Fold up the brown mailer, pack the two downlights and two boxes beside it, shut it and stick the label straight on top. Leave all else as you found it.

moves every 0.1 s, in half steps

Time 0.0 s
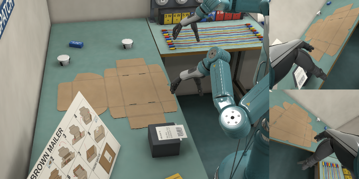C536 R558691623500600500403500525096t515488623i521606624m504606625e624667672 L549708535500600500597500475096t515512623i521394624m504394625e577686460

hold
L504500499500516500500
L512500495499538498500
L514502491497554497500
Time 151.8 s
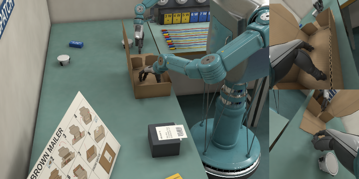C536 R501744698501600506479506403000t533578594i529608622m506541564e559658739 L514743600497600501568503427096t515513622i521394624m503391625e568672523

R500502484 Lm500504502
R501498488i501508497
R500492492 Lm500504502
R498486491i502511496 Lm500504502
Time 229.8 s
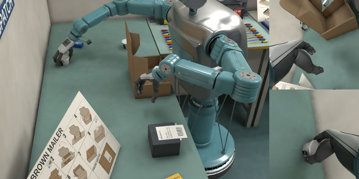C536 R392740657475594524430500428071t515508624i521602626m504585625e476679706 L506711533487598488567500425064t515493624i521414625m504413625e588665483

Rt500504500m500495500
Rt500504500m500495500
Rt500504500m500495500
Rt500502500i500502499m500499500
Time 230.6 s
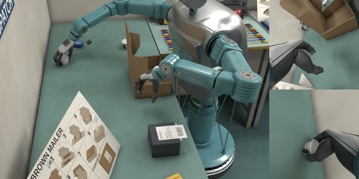C536 R392740657476594524430500428060t516515624i521596627m504583625e476679706 L506711533487598488567500425064t515493624i521414625m504413625e588665483

R500472500t499509499i500496501m500490499
R500450500
R500432500t499510499
R500420500
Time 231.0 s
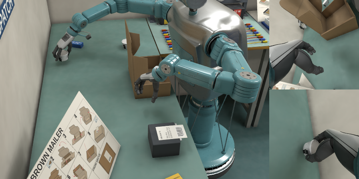C536 R392730657475594524430500428059t516514624i521595627m504582626e477676707 L506711533487598488567500425064t515493624i521414625m504413625e588665483

R500414500
R500418500
R500430500e499470498
R500460500e499478498
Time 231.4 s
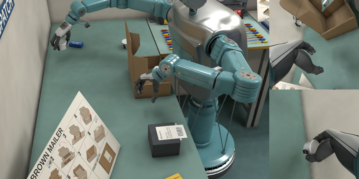C536 R392713657475594524430500428059t516514624i521595627m504582626e477670707 L506711533487598488567500425064t515493624i521414625m504413625e588665483

hold
hold
hold
R546492507500488500500
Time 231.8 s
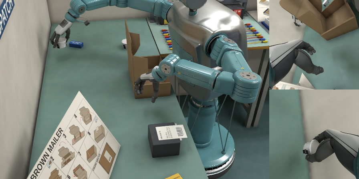C536 R393711657475594524431500427059t516514624i521595627m504582626e477669707 L506711533487598489567500425064t515493624i521414625m504413625e588665483

R593484514500476500500
R618478522500470500500
R622480521500468500500
R625480520500468498500
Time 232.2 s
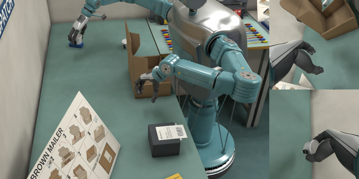C536 R417707661470594518449500414059t516514624i521595627m504582626e490670724 L506711533487598489567500425064t515493624i521414625m504413625e588665483

R627480520499466498500
R627480520499466498500
R627480520500468498500
R625480520500468498500
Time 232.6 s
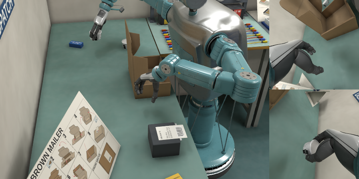C536 R444703665466594510470500404059t516514624i521595627m504582626e507671737 L506711533487598489567500425064t515493624i521414625m504413625e588665483

R622480521500466498500
R617480520500468498500e577516531
R601484516500474498500e569522523
R562492509499484498500
